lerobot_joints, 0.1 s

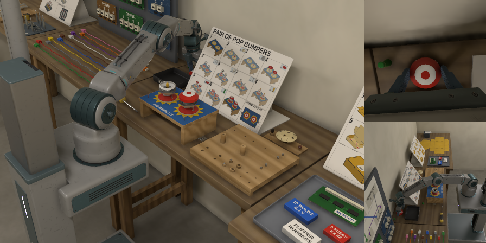R joints -19 67 11 43 -18 61 30, 755 274 -14, 20 -1 -98, -1 -100 1, 68. Torso joints 510. Base. Camera -474 -1009 821, 56 63 -53, 75 -66 1
{"j1.pos": -19.1, "j2.pos": 66.9, "j3.pos": 11.1, "j4.pos": 43.2, "j5.pos": -17.7, "j6.pos": 60.7, "j7.pos": 30.3, "grip.pos": 62, "t1.pos": 510.3, "forward.pos": 0.0, "left.pos": 0.0, "turn_left.pos": 0.0}

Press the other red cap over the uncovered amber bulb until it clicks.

{"j1.pos": -19.2, "j2.pos": 66.8, "j3.pos": 11.1, "j4.pos": 43.2, "j5.pos": -17.7, "j6.pos": 60.8, "j7.pos": 30.3, "grip.pos": 53, "t1.pos": 510.3, "forward.pos": 0.0, "left.pos": 0.0, "turn_left.pos": 0.0}
